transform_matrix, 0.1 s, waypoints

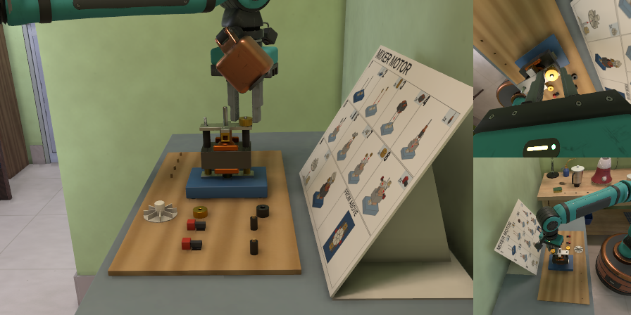R 752 308 156, 0 0 -100, 91 -42 0, 31. Camera 691 -532 379, 5 94 -34, 100 -6 -3
matrix: 0.419 0.908 0.001 0.752 0.908 -0.419 0.001 0.308 0.001 0.000 -1.000 0.156; gripper: 0.031

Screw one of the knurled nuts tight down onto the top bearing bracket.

matrix: -0.169 0.986 -0.001 0.752 0.986 0.169 0.001 0.307 0.001 -0.001 -1.000 0.156
